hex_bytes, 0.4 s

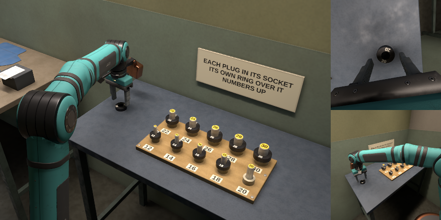R -186 806 1212, 0 100 0, -79 0 61, 66. Camera 830, 0 58 82, 100 0 0

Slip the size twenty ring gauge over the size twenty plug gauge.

8097F48B2800800800671
